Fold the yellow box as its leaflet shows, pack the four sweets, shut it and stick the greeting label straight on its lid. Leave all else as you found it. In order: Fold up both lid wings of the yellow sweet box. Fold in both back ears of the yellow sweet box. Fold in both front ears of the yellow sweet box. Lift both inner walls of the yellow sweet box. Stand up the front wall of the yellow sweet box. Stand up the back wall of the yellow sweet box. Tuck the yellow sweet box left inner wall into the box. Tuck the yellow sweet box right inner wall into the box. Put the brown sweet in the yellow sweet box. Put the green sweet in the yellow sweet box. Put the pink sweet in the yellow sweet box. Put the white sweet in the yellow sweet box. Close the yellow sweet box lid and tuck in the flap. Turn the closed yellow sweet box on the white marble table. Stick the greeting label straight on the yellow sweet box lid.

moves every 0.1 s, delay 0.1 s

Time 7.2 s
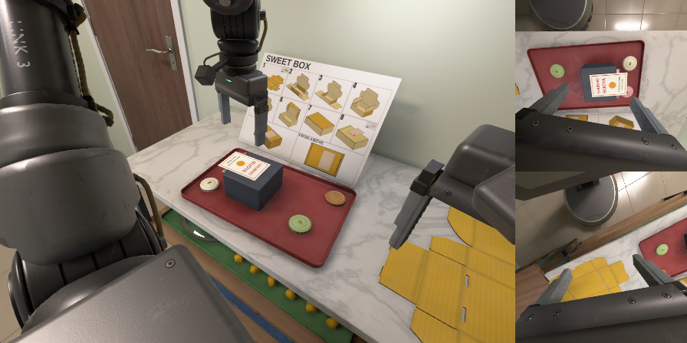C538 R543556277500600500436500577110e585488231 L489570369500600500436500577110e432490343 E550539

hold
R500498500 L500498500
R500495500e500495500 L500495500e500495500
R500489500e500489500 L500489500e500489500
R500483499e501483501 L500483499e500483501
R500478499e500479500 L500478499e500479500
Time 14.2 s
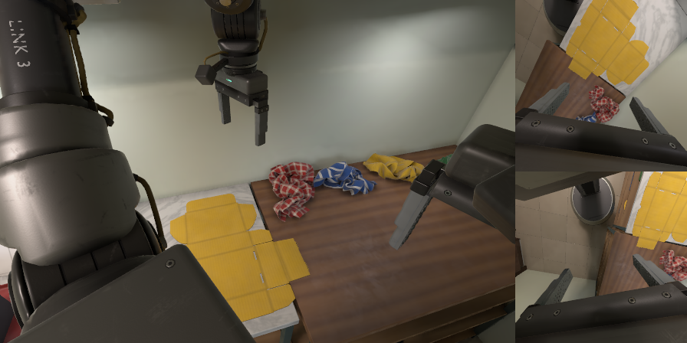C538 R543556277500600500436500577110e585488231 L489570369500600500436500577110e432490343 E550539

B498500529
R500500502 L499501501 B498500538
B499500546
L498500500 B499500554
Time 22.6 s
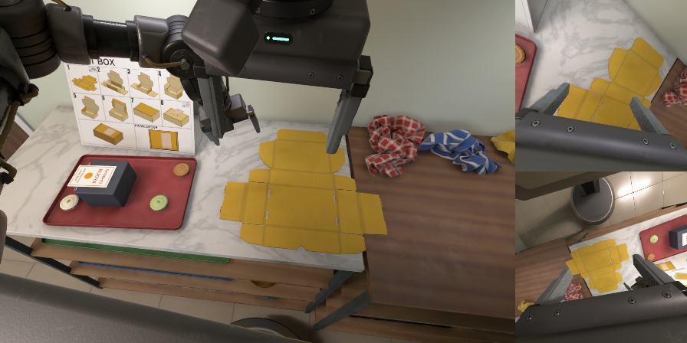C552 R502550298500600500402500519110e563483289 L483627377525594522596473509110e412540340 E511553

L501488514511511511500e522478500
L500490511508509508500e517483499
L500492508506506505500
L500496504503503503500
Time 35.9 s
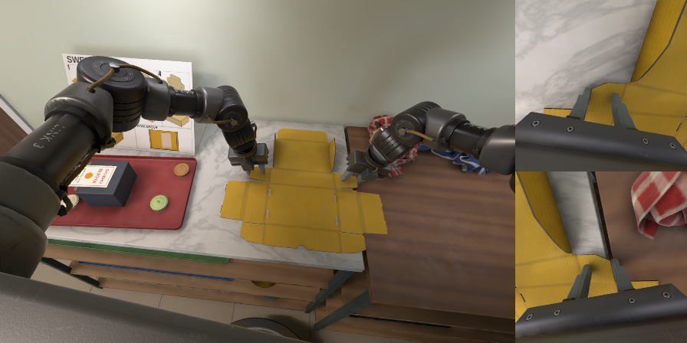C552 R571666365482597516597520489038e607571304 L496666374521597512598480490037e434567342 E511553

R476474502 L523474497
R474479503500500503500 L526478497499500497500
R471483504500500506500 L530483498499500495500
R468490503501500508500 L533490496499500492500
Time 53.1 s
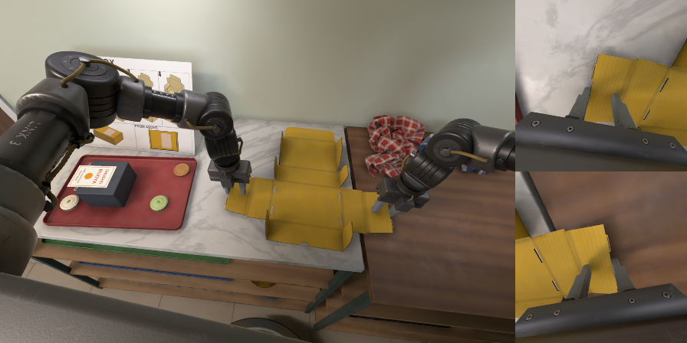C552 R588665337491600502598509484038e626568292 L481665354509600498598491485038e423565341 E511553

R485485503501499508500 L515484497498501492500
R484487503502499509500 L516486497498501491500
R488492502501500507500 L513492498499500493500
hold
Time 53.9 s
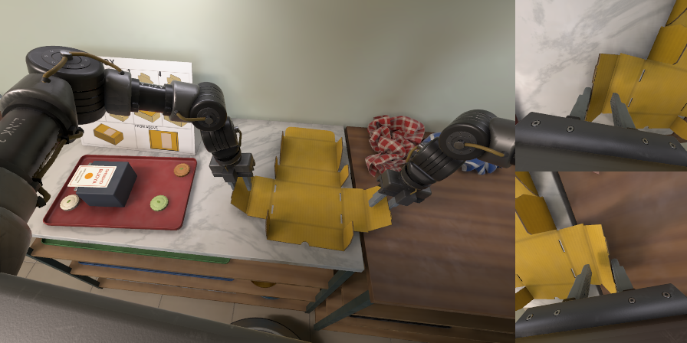C552 R583658337480598503597520485037e629565290 L486658353520598497597480485036e419563341 E511553

R479494503 L522494496
R469488505 L532487495
R467481506501500502500 L533481495500500498500
R469477505501500503500 L531476495499500497500e519486503
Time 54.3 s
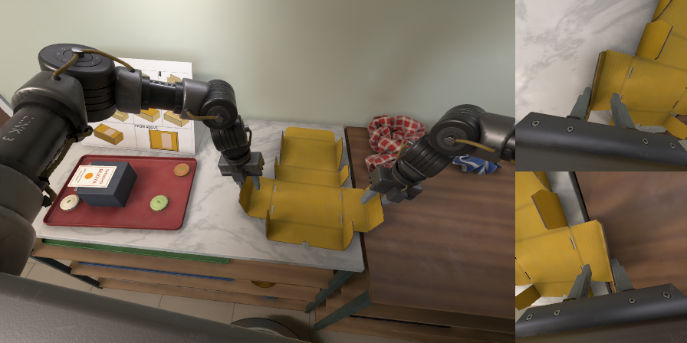C552 R575655339480598503597520484037e626565292 L493655352520598497597480485036e424562342 E511553

R468475505501500505500 L532475494499500495500
R467478505501500506500e491490510 L534477494499500494500
R466484505501500507500 L535484494499500493500
R464490506501500507500 L537490494499500493500
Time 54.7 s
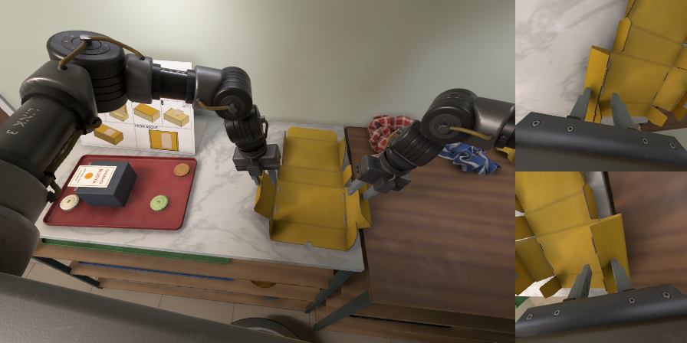C552 R563646341474596505595526485036e623561296 L505646350526597496595474486036e430558343 E511553

R463498506501500507500 L538497494499500493500
R473496505 L528496496
R492486501500500499500 L509486499500500501500
R510475499499500494500 L490476502501500505500
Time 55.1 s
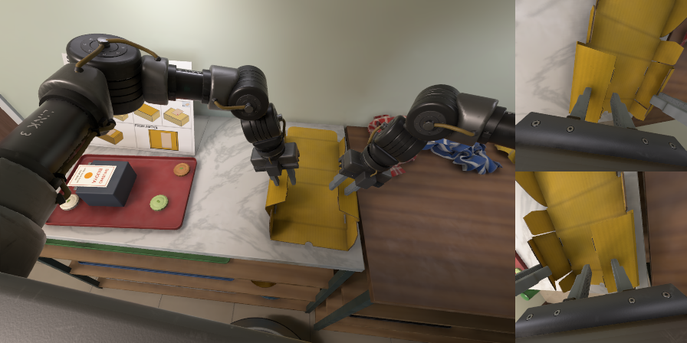C552 R551644342468594505593533485036e618562299 L517644348532595495594468486036e437559343 E511553

R521473496499500492500 L479473503502500507500
R520480496499500494500 L480480502501500506500
R512490497499500497500 L488490502
L497497501
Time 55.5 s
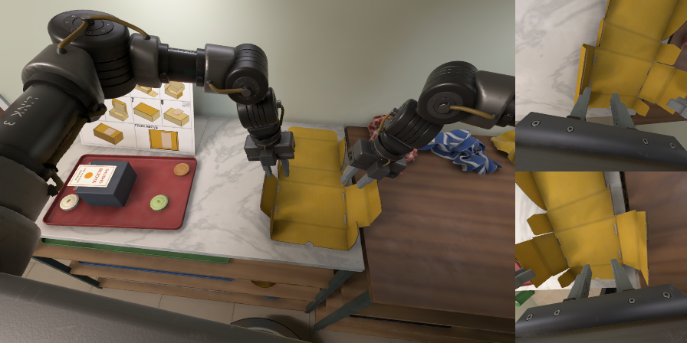C552 R558635341476597504596525485036e619554300 L511635349525597496596475485036e436551343 E511553

hold
hold
R498503502496516501518 L498502493498488502540
R496505504492532502500 L497503485496477504540e504501500
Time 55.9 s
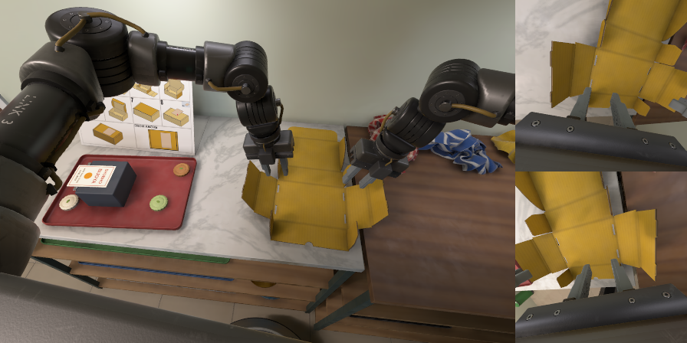C553 R558635341476597504596524484036e619554299 L510635349524597496596476486036e436550343 E511553

R496508505490542503500 L497505481495469505540
R496509505489542504500 L498504482495468505540
R496509505489543504500 L497505482495468505532
R496508505488542504500 L497504482496468505500
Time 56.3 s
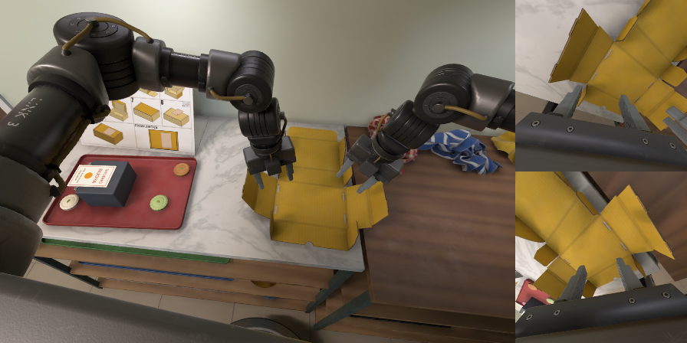C552 R557638343474596504572522434054e618558300 L509637342519598499595482526074e437552343 E511553

R496508505488542504500e498508500 L497505481496468505500e511499499
R495508506488542504500e497512500 L497505481497468504500e514494500
R494511506488542503500e495514501 L497505482497468504500e515494499
R491516507488540504500 L498508481498468504500e516493499
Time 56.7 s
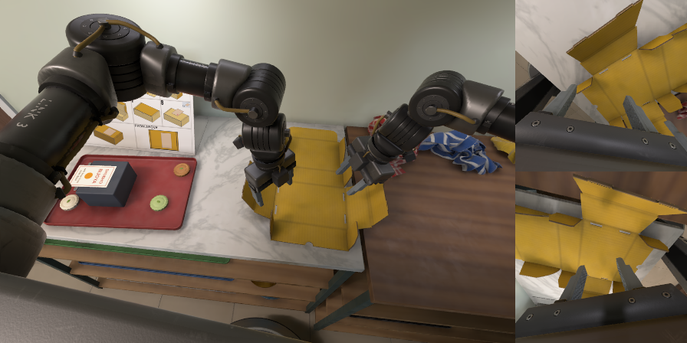C552 R555641346471596504523511403054e617563300 L508639335513599501576489564085e441552343 E511553

R483528511491531504500 L498512483498468504500e517499499
R475540515494520504500 L498517484498468504500e519507498
R471547515497509503500 L499524485498468504500e522509497
R473546514500503502500 L499529487499470504500e522512496
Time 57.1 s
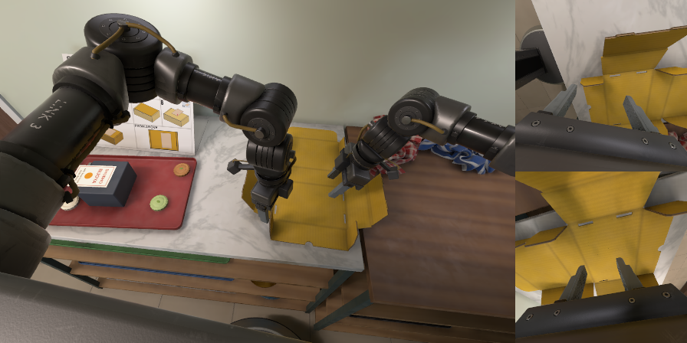C552 R548653350468594504485500401054e611572302 L507644329507600503542495590085e447552342 E511553

R480541509501500501500 L500530490499477503500
R487534504 L500530493499485502500
R494520502 L501527497500493501500
R498509500 L500526501
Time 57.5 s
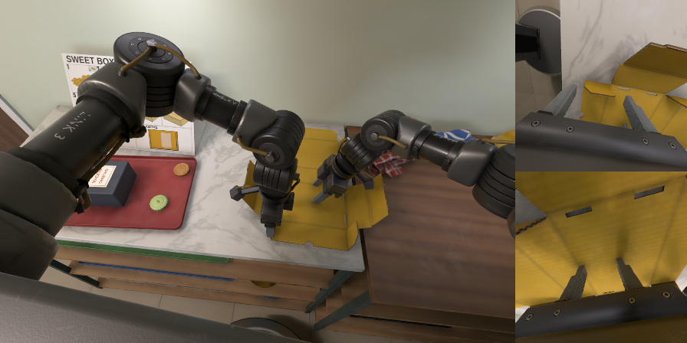C552 R541667354466594505484500401053e601582305 L507655325502600503516497599085e454558341 E511553

L501516509
L502504517
L502490519
L502483518
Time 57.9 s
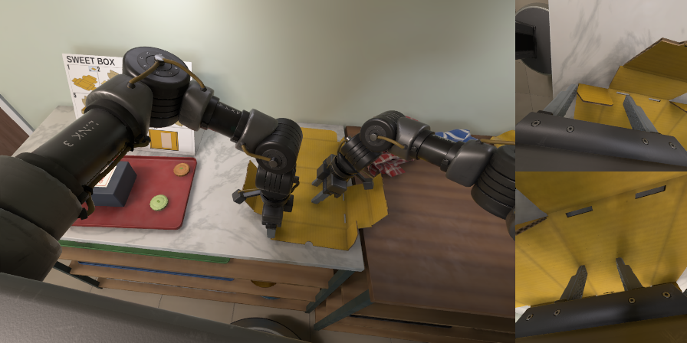C552 R541667354467594505484500401053e600582305 L508660329502600503515497599085e455563340 E511553

L503480522
L504482526
L504486531e501484501
L505491534
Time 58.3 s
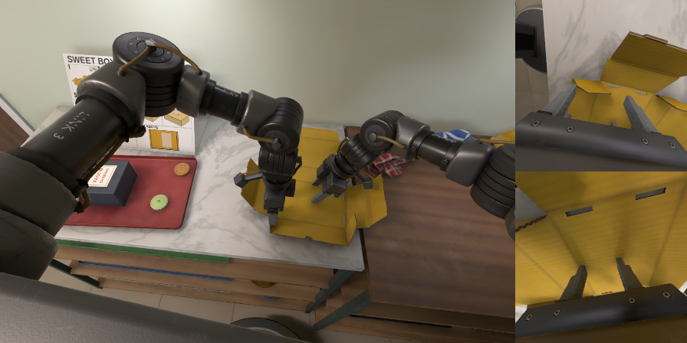C552 R541667354467594506484500401053e600582306 L509653336502600502515498599086e454558342 E511553

L505497534
L505501528502500499500
L506499503506500498500
L509496477510499497475
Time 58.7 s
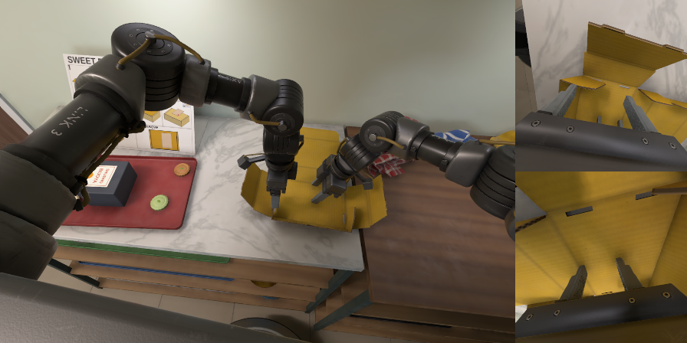C552 R541667354466594506484500401053e600582306 L511651346502600502515498599085e455555341 E511553

L513498463509500497500
L515502465505500498500
L516506469
L517509470e526505492
